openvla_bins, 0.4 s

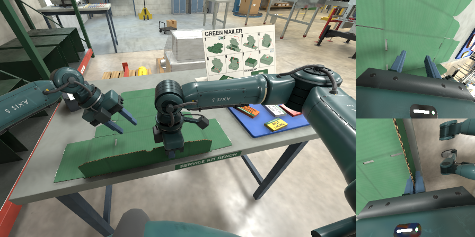R -22 107 486, -1 73 68, 23 66 -71, 3. L -173 24 527, 49 57 66, 84 -51 -18, 49. Base. Camera 1242, 0 -75 -66

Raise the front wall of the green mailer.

131 117 122 124 112 142 0 60 97 126 127 128 128 197 128 128 128
